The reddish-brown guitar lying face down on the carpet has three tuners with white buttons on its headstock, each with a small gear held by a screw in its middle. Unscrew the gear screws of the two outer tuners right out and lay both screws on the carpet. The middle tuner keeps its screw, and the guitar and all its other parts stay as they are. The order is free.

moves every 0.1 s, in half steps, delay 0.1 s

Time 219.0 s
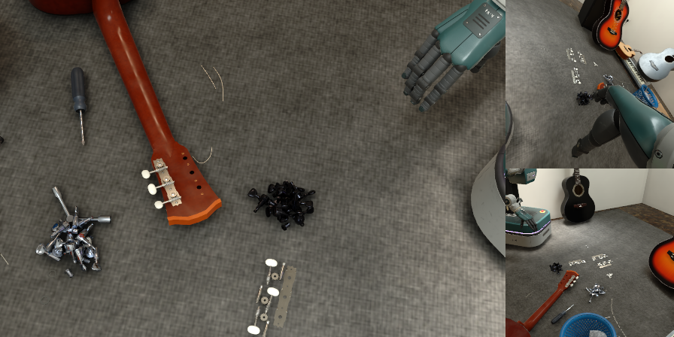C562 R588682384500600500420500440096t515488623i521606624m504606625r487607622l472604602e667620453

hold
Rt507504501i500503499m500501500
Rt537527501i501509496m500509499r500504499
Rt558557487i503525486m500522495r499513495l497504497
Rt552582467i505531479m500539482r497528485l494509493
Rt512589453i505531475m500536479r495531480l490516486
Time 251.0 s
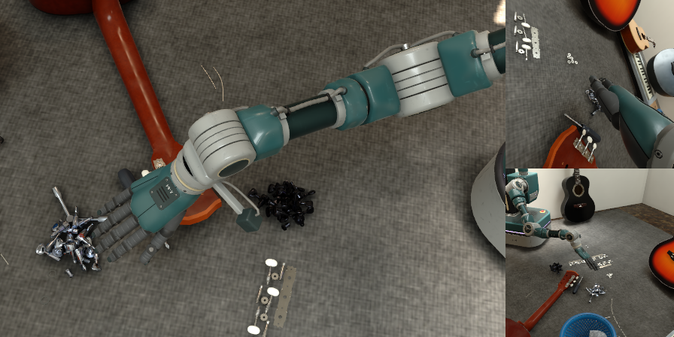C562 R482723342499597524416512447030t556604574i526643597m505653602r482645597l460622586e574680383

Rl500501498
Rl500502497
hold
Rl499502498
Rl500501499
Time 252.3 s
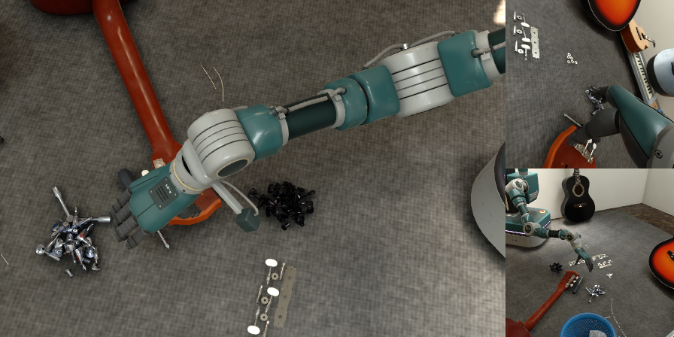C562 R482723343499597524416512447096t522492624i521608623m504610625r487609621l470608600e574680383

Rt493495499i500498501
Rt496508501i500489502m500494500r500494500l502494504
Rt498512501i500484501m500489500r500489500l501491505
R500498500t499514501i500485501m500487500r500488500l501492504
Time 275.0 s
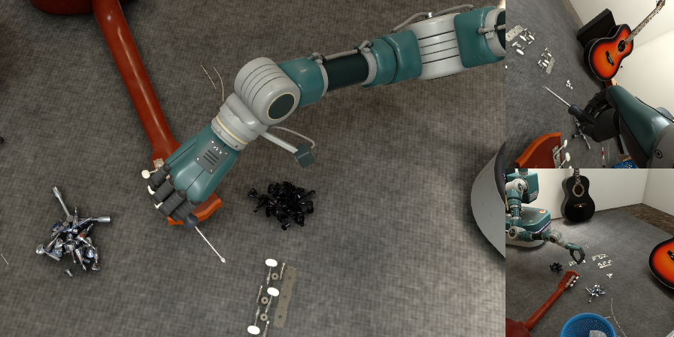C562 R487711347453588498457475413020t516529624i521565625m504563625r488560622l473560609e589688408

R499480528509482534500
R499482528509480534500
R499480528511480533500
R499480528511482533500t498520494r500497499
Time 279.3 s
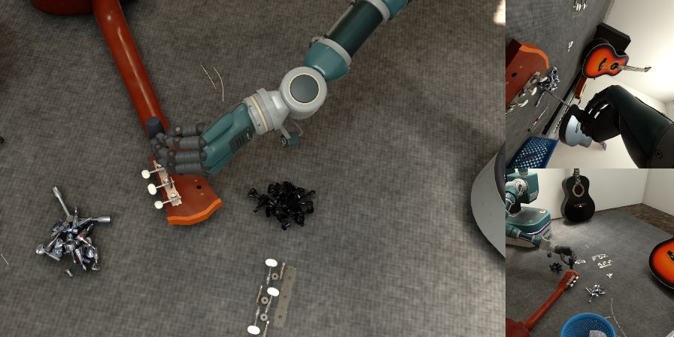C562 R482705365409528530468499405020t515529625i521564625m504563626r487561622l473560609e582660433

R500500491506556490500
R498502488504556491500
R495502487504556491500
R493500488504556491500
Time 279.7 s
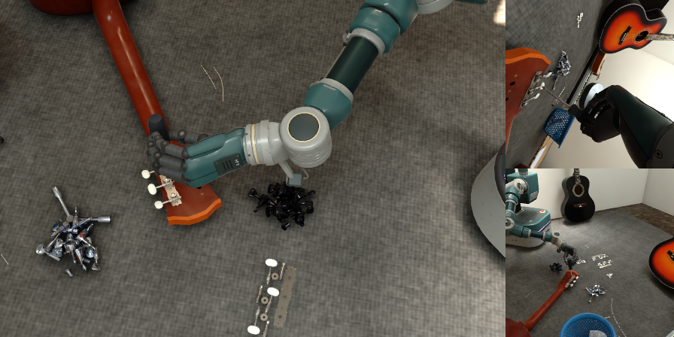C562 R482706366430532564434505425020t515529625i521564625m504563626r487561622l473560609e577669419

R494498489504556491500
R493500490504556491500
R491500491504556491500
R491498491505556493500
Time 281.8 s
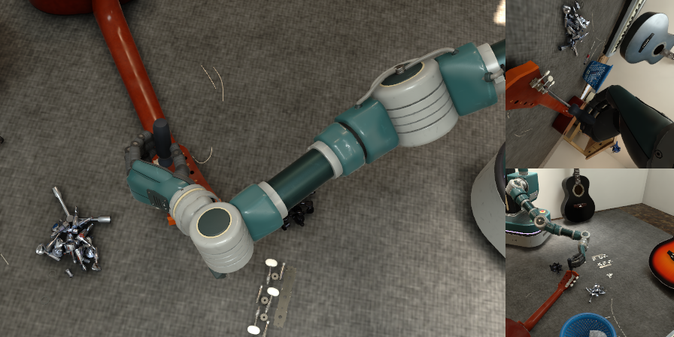C562 R480708365503532595402519497019t516530624i520564626m503562625r488560621l473559609e569670366

R502498499500500500500
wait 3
Rt501531487i500481493
hold
hold
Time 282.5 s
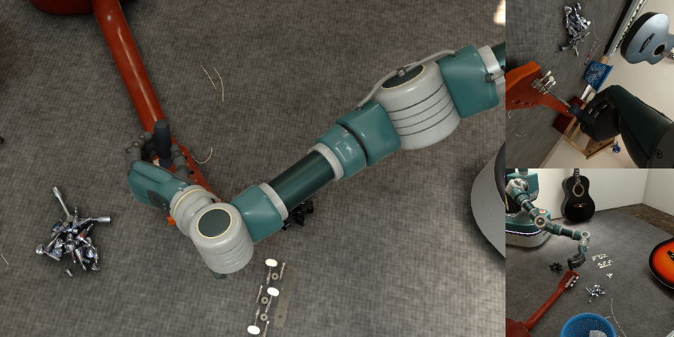C562 R480708364503532595402519497019t516530624i521564626m503562625r488560621l473559609e569670365

R506496499
R512496496
R510498497
hold
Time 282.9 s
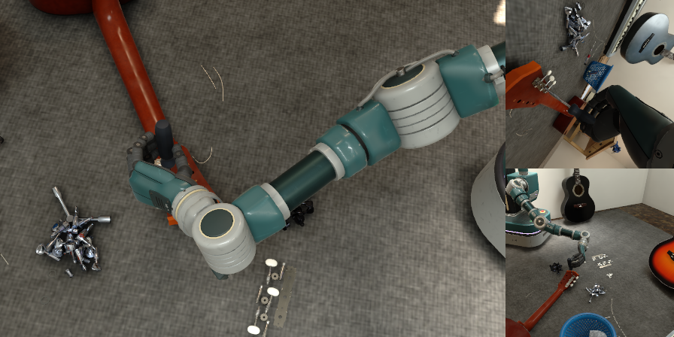C562 R481708364503532595402519497019t516530624i521564626m503562625r488561621l473559609e569671367

hold
hold
Rt500531487r500497499
hold
R502498499
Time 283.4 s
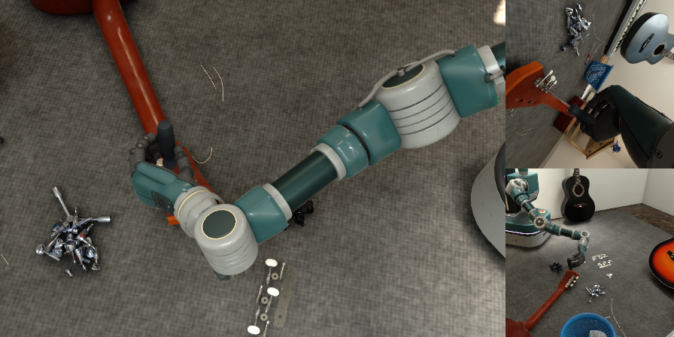C562 R482708364503532595402519497019t516530624i521564626m503562625r488561621l473559609e569671366

hold
hold
hold
R496498502m501490496
R494498501
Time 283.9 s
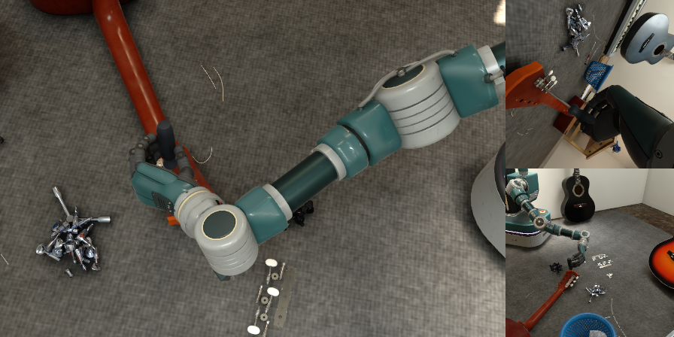C562 R481709364503532595402519497019t516530624i522564626m504563625r487561622l473559609e569671366

hold
hold
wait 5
R499498503
R497498504
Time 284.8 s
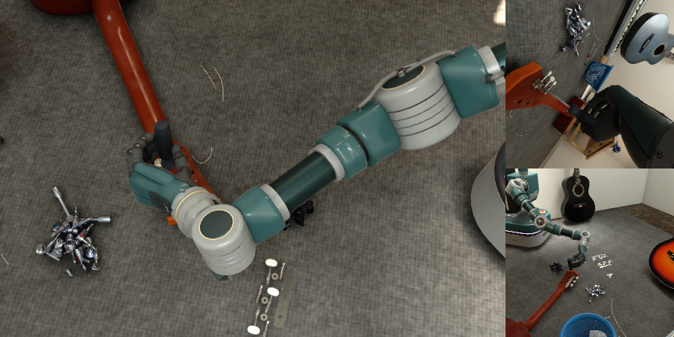C562 R481708364503532595402519497019t516530624i522564626m504563625r487561622l473559609e569671365

R499498503
hold
hold
R500500500
hold
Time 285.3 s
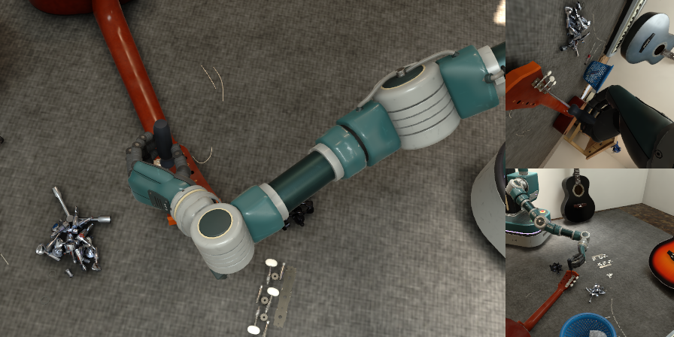C562 R480709364503532595402519497019t516530624i522564626m504563625r487561622l473559609e569670365

R502502499
R502502499
R502504499
hold
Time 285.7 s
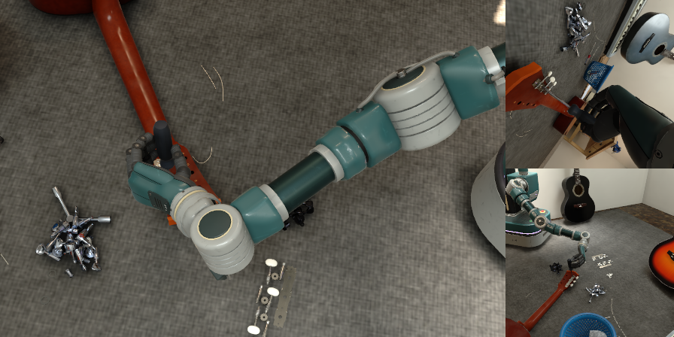C562 R480709364503532595402519497019t515530624i522564626m504563625r487561622l473559609e569670365

hold
R502504499
R504506498
R504508498
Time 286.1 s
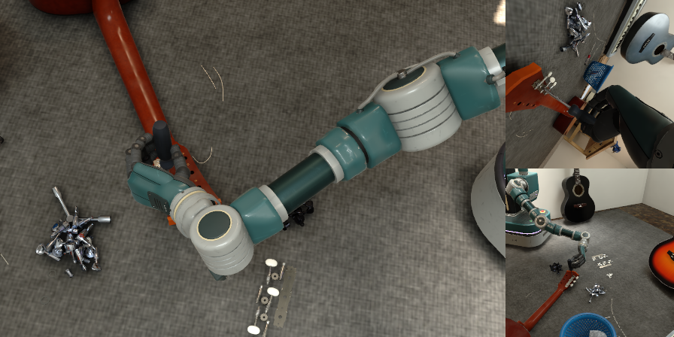C562 R480709364503532595402518497019t515529624i521564626m504563625r487561622l473559609e569670364

R504510500
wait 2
R506510499
R505512497
R505514497t503531488
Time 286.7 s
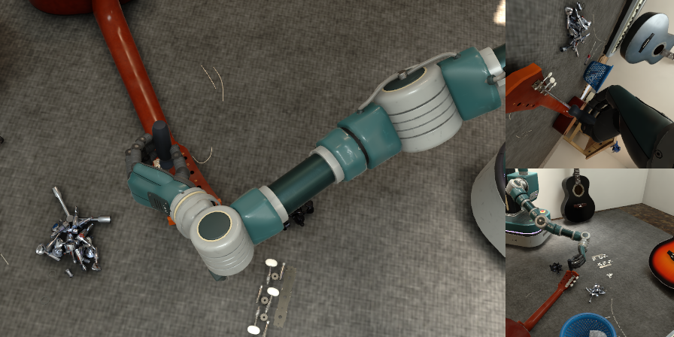C562 R480710364503532595402518497019t514529624i521564625m504563625r487561622l473559609e569670364

hold
R506514499
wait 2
Rt505531487
R508514498499498498500
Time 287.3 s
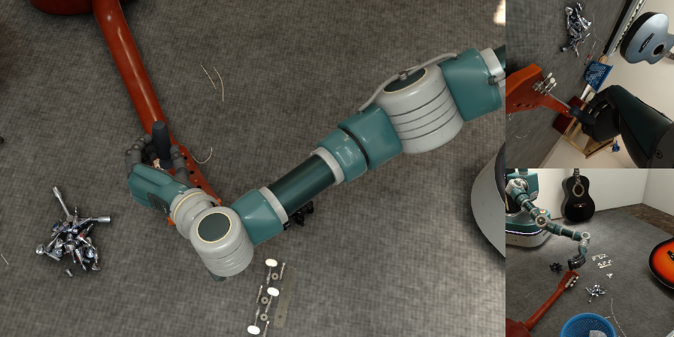C562 R480710364503532595402518497019t513529624i521564625m504563625r487561622l473559609e569670364

R508514498499496498500
R508514498499494498500
R506514499497492499500
R507514501497490499500t506531488
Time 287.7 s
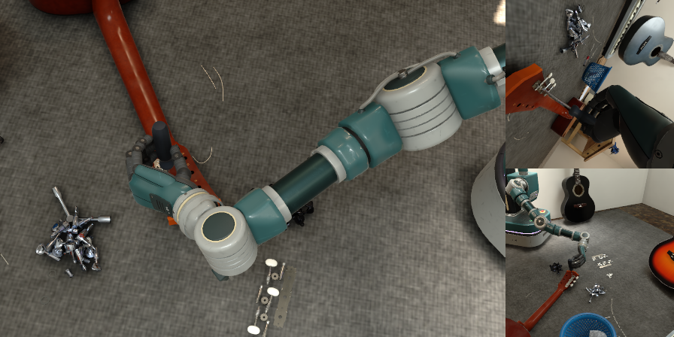C562 R480710364499532595402517493019t513529624i521564625m504563625r487561622l473559609e570672367

R509514500499490498500
R508514498499490498500
R508514498497490499500
R508514498497490499500
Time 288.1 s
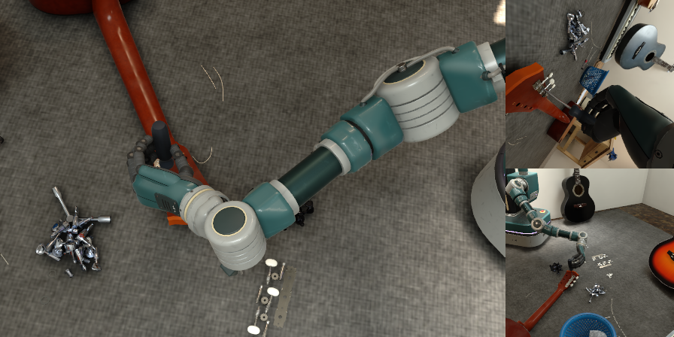C562 R480710364492532594402516486019t513529624i521564625m504563625r487561622l473559609e571675372

R508514498499490498500
R506516499499490498500t507532488e503508528
R506516499497490499500e502506530
R509514500497490499500e506508528
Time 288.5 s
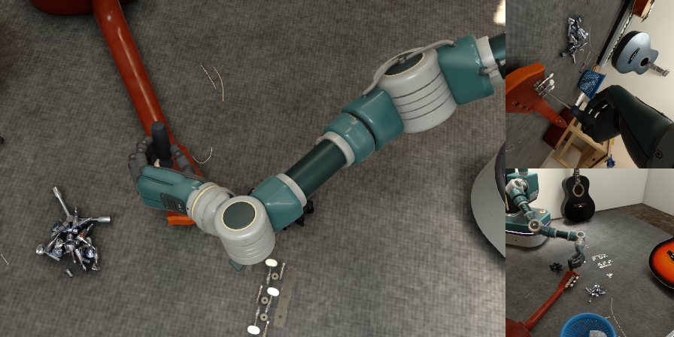C562 R480710364485532593403515480019t513529624i521563625m504563625r487562622l473559609e571677378

R508514498497490499500e509508525
R509516500499490498500e506508524
R508516498499490498500t508532487e506506524
R508516498499490498500
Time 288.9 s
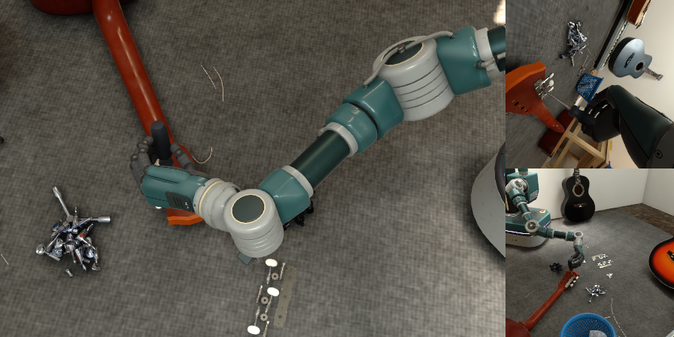C562 R480710364479533592405514473019t513529624i521563625m504563625r487561622l473559609e572677383

Rt505532487i499483494
hold
hold
R508514498499496498500
R508514498497494499500
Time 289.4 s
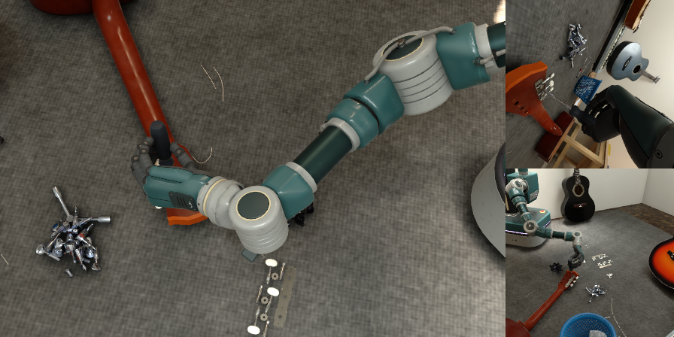C562 R480710364476533591405514470019t512529624i520564625m504563625r487562622l473559609e573678385

R506514499497494499500
R506514499499492498500
R508514498499490498500
R508514498497490499500
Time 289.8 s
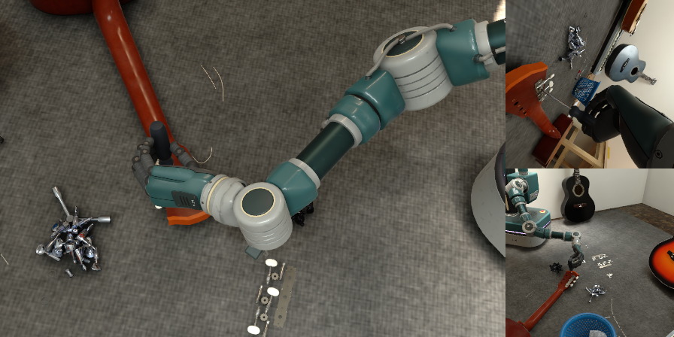C562 R480710364471533590407513466019t512529624i520564625m504563625r487562622l473559609e573678388

R507514501497490499500
R507514501499490498500
R508514498499490498500
R508514498499490498500
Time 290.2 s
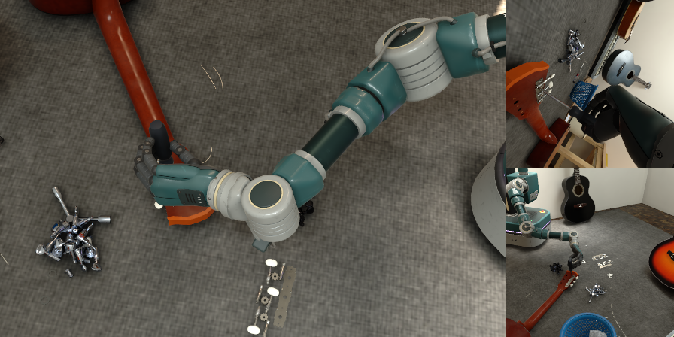C562 R481710364465533588409511459019t512529624i520564625m504563625r487562622l473559609e574679392

R507512501500490500500
R506512499498490501500
R506512499497488499500
R507512501499490498500t507532487
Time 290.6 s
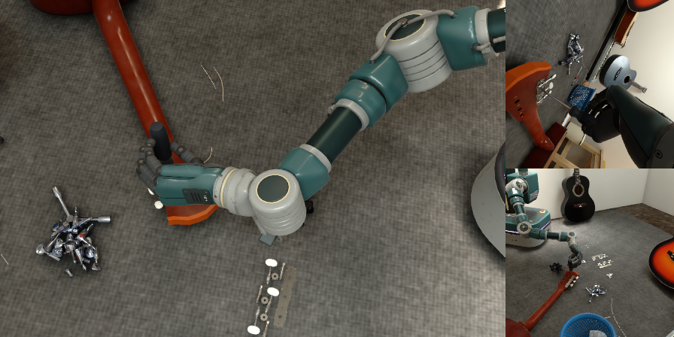C562 R481710364458533585412510453019t512529624i520564625m504563625r487562622l473559609e575678397

R507512501499490498500
R506512499498490501500
R506512499498490501500
R506512499499490498500
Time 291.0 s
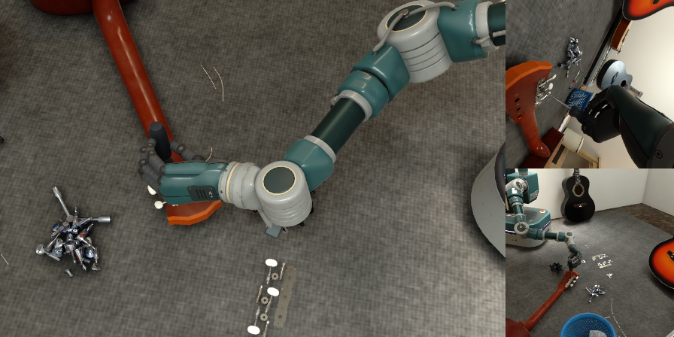C562 R481710364452533581416509447019t512529624i520563625m504563625r487562622l473559609e576678401

hold
hold
hold
R506512499499498498500
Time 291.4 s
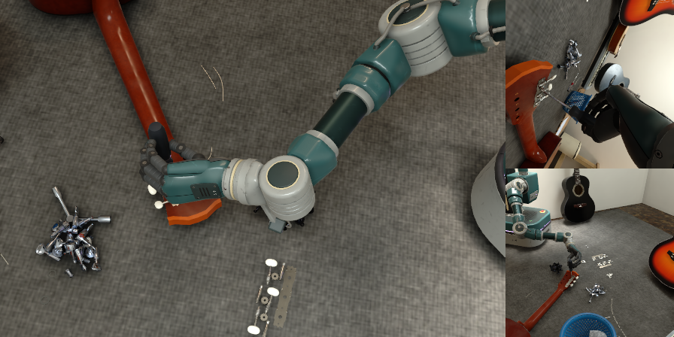C562 R481710364450533580418509444019t513529624i520564625m504563625r487562622l473559609e576678402

R506512499500494500500e501496511
R506512499498492501500
R506512499497490499500
R507512501499490498500
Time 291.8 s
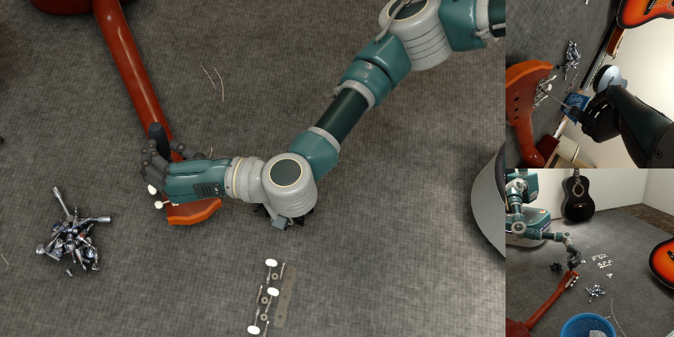C562 R481710364445533577420508440019t512529624i520563625m504563625r487562622l473559609e577677405

R507512501499490498500
R508512498500490500500
R506514499498490501500
R506514499497490499500
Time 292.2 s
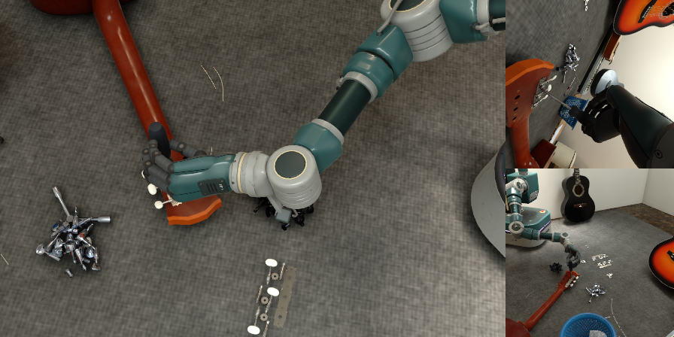C562 R481710364440532573424507435019t512529624i520564625m504563625r487562622l473559609e577676409

R507514501499490498500t508532487
R508514498499490498500
R506514499499490498500
R506514499499490498500
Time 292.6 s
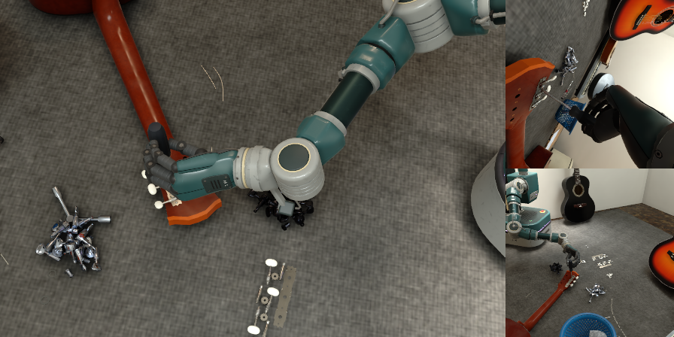C562 R481710364435532569429506430019t513529624i520563625m504563625r487562622l473559609e578675412

R507514501500490500500
R509514500498488501500
R509514500497488499500
R507514501499490498500
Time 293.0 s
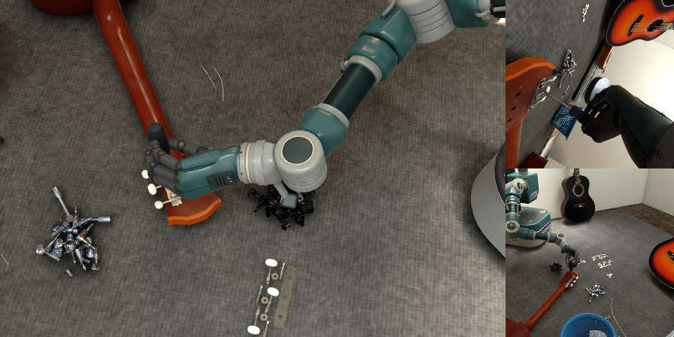C562 R482711364430532564434505425019t514529624i520564625m504562625r487561621l473559609e579673416

R504508500500490500500
hold
hold
R504504498t506531488i500484494m500491496r500497499
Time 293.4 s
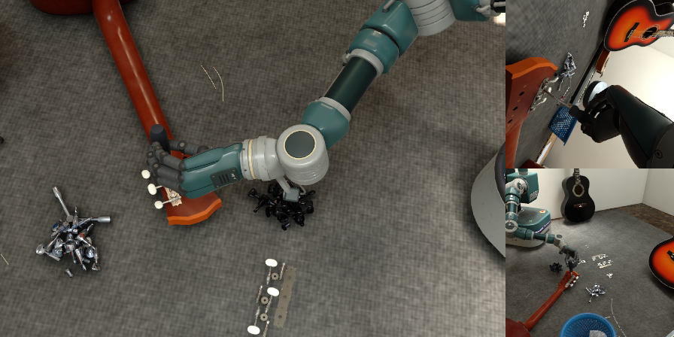C562 R482711364427532561437504422019t514529624i520564625m504562625r487561621l473559609e579672418

R503500501t505528490i500485495m500492497
R503498501t505526491i500486496r500498499
R501494502t504524492i500487496m501493498
R501490502t504523492
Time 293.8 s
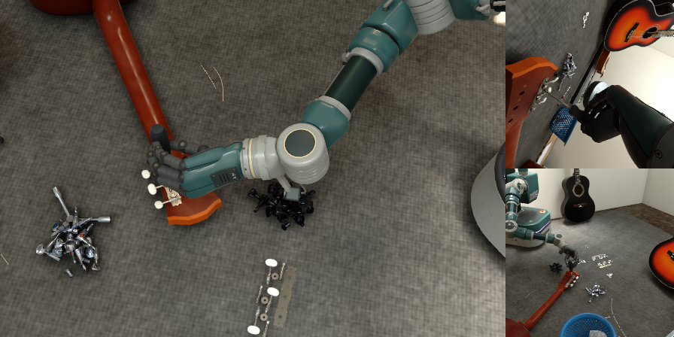C562 R482711364427532561437505422019t515529624i521564626m503563626r487561621l473559609e579672418

R500488500t503522493i500488496
R500492500498500501500t502522493r500499500
Rt501521493
Rt500521493
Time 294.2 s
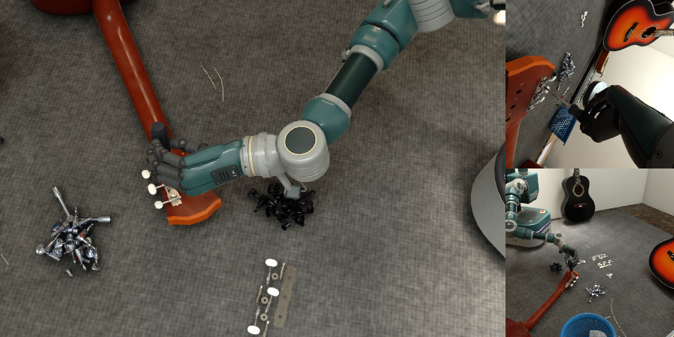C562 R482710365427533560437504422020t516529624i521565626m504563626r487561621l473559609e579671419

hold
R500496500t500520494
R501488502
R499478503500502500500
R496480502501516497500
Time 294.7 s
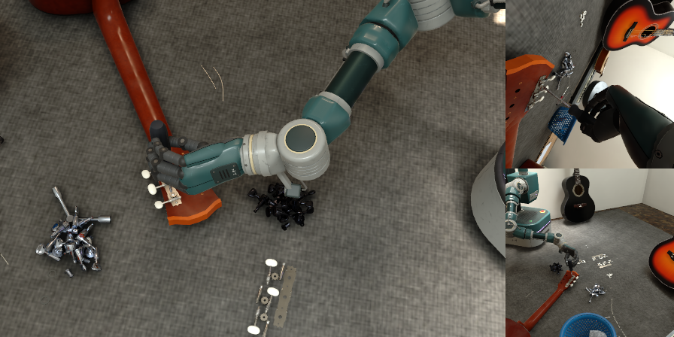C562 R482708365427533561437504422020t515529625i521564626m504562626r487561622l473559609e579670419

R495488498503530496500
R494494492503544494500t499520494i500489497e475524423
R494496492504552491500e467516404
R494496492504554491500e466508393
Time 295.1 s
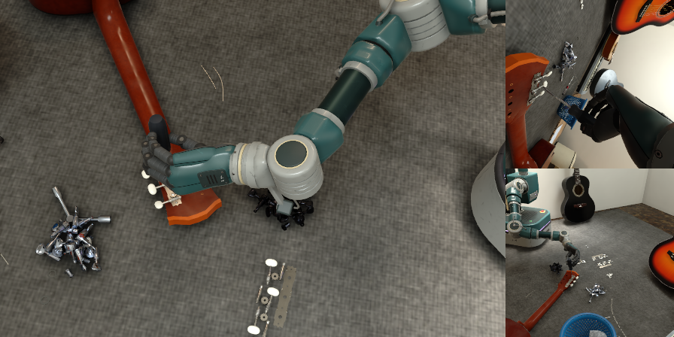C562 R481707365449534579418509443020t515529625i522564626m504563626r487561622l473559609e574674406

R492496493505556493500e472502386
R490496494505556493500
R491496496505554493500
R494498497503546494500e484480380
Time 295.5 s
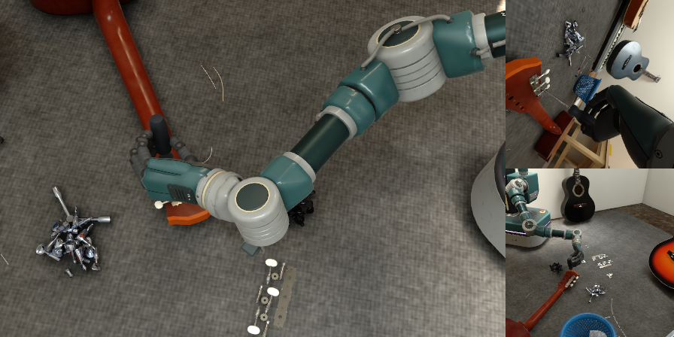C562 R480707365486534593403516480020t514528625i522564626m504563626r487562622l473559609e569673381

R496502497503536494500
R501504497503520496500
hold
R500498500
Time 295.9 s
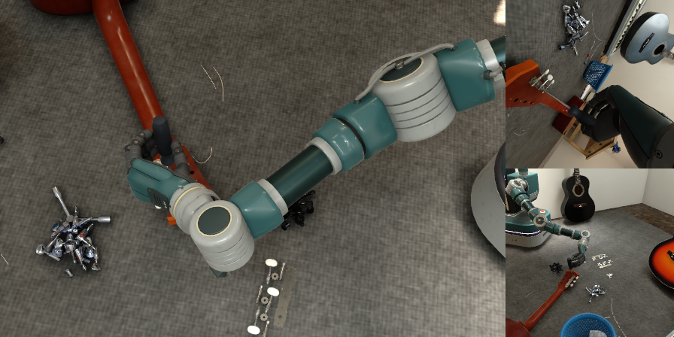C562 R480707365503532595402519497020t514528625i522564626m504563626r487562622l473559609e567669367

hold
hold
hold
R499500498t501528489i499485495m500491496r501497499e505506488
R498504496t501531488i499484494e506506481
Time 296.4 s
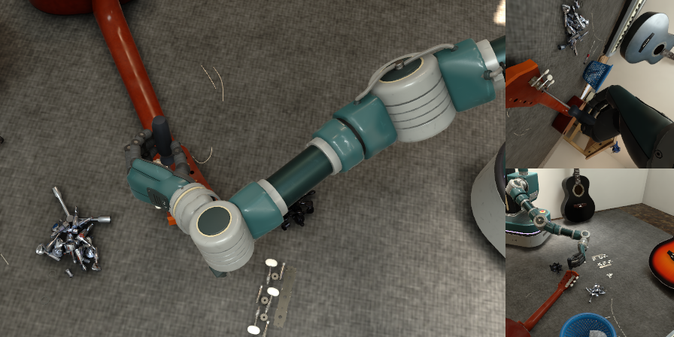C562 R480707365503532595402519497020t514529625i522564626m504563626r487562622l473559609e568669367

R500506496i499483494m500489495r501496499e507504483
R502502499t502531488e503502489
R502502499e503502494
hold
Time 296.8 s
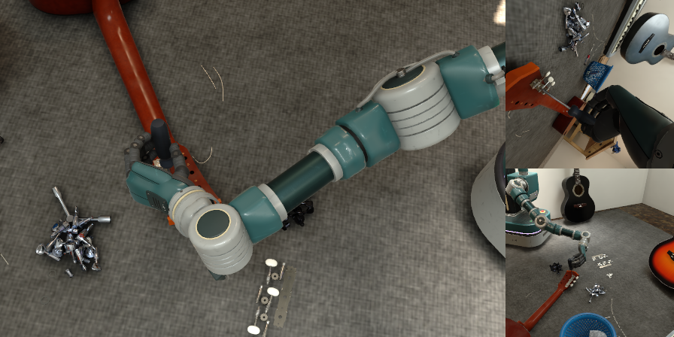C562 R480708364503532595402519497019t514529625i522563625m504562626r488562622l473559609e569670365

Rm501490496
hold
hold
hold
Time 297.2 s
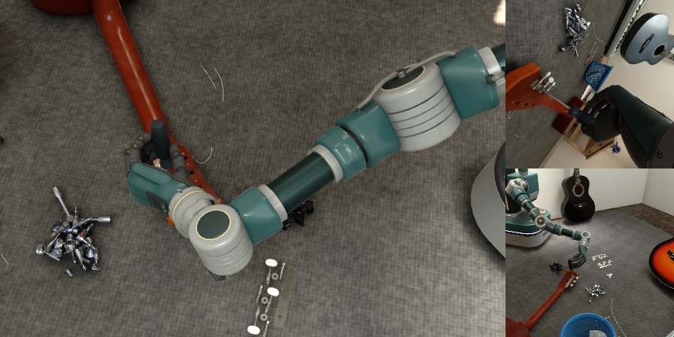C562 R480709364503532595402519497019t514529625i522563625m504562626r488562622l473559609e569670365

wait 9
R497500504
R494500506
R497500504
hold
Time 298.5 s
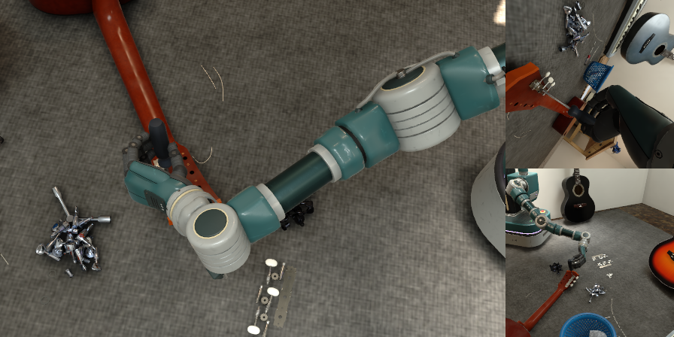C562 R479709365503532595402519497019t514529625i522563625m504562626r488562622l473559609e568669364

hold
R500498500
hold
hold
hold
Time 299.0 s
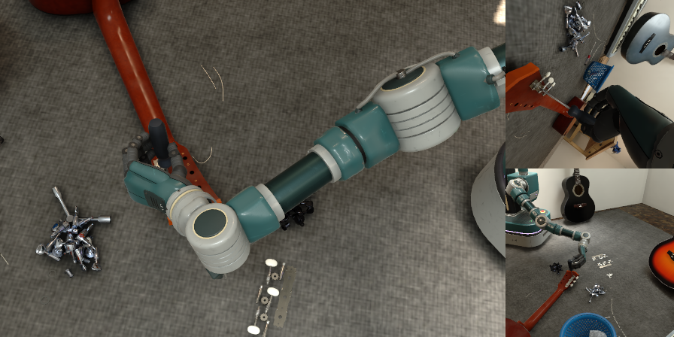C562 R479709365503532595402519497019t514529625i522563625m504562626r488562622l473559609e568669364

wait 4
R501498502
R500500500
R500502500
R502502499
R502502499
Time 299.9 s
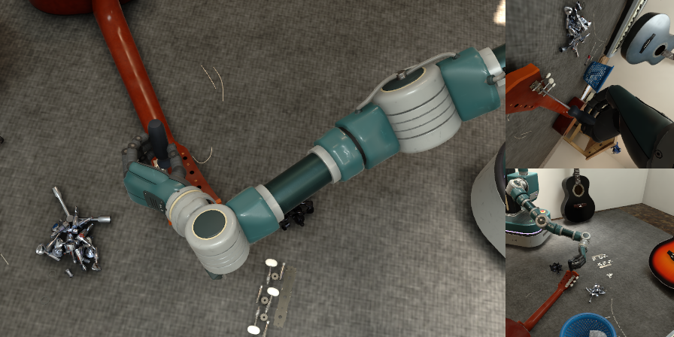C562 R479710365503532595402519497019t514529625i522563625m504562626r488562622l473559609e568669363

hold
hold
hold
R504502500
R504504500
